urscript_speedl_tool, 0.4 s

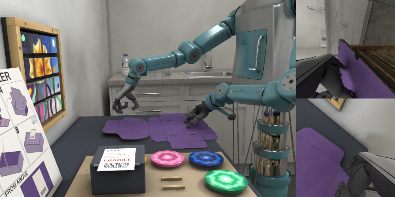R -100 277 1125, 27 96 -4, -95 27 13, 29, tips 16 16 107, 16 76 107, 6 44 74. L 170 312 1038, -69 73 1, 2 4 -100, 47, tips 7 -4 124, 12 -90 126, 6 -44 73. Base. Camera 322, 0 18 98, 100 2 0

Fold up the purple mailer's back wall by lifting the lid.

speedl(in_tool([0.002, 0.041, 0.085, -0.25, -0.01, 0.00]), a=5) # right
rq_move(176) # right
set_thumb([0.000, 0.000, 0.000]) # right
set_index([0.000, 0.000, 0.000]) # right
set_middle([0.000, 0.000, 0.000]) # right
speedl(in_tool([0.000, 0.000, 0.000, 0.00, 0.00, 0.00]), a=5) # left
rq_move(110) # left
set_thumb([0.000, 0.000, 0.000]) # left
set_index([0.000, 0.000, 0.000]) # left
set_middle([0.000, 0.000, 0.000]) # left
set_base([0.000, 0.000, 0.000])
